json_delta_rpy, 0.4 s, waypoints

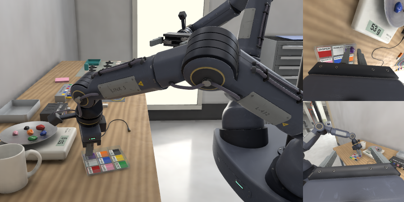R 295 -329 295, 68 73 -7, 73 -68 -1, 110. L 584 -97 32, 6 -41 -91, 13 -90 41, 22. Camera 560 668 435, -20 -93 -32, -98 20 1

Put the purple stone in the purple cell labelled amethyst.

{"right": {"position": {"x": -0.1, "y": 0.4, "z": 0.1}, "rotation": {"roll": -0.1, "pitch": -0.1, "yaw": 0.0}}, "left": {"position": {"x": -1.0, "y": 13.0, "z": 48.0}, "rotation": {"roll": -0.4, "pitch": 0.1, "yaw": 0.0}, "grip": 0.46}}
